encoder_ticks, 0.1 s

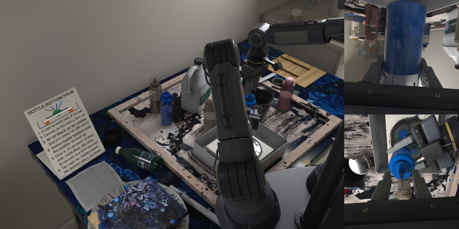R joints -28 36 2 86 -20 70 8, 468 -28 1091, 0 0 -100, -51 86 0, 36. L joints -21 55 -3 130 -8 -67 -17, 477 -33 980, 79 -53 -31, 56 83 0, 56. Torso joints 580. Base. Camera -463 538 1854, 74 -20 -64, -27 -96 0
1732,2452,2072,3022,1821,2845,2137,36,1805,2673,2016,3523,1959,1290,1853,56,580,0,0,2048

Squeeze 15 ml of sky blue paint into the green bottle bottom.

1732,2452,2072,3022,1822,2845,2137,36,1805,2672,2016,3523,1959,1289,1853,51,580,0,0,2048
